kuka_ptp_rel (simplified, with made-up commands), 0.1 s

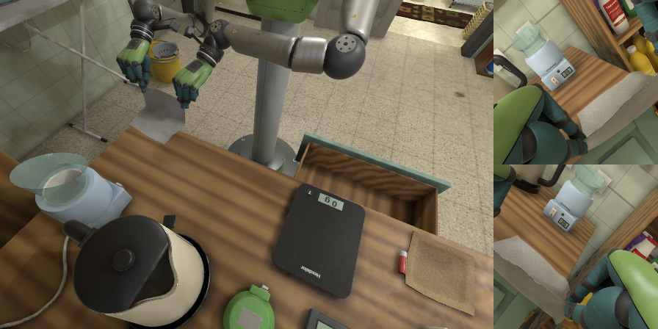R joints -11 18 18 129 33 -65 -6, 456 -321 922, 34 8 -94, 94 7 34, 0, tips 13 41 125, 17 51 126, 7 45 63, -11 43 56, -22 42 51. L joints 66 3 -98 102 8 -81 91, 473 -171 916, 30 -13 -94, -90 29 -33, 0, tips 13 -39 126, 17 -48 125, 7 -45 63, -10 -43 56, -22 -41 51. Camera 911 172 1388, -53 -16 -83, -33 94 2

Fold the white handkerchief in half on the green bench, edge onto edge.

R: PTP_REL {A1 4.53, A2 1.32, A3 -1.78, A4 -2.24, A5 -0.84, A6 -5.49, A7 1.80}
L: PTP_REL {A1 1.10, A2 -0.42, A3 1.95, A4 -2.90, A5 5.65, A6 1.88, A7 -3.32}
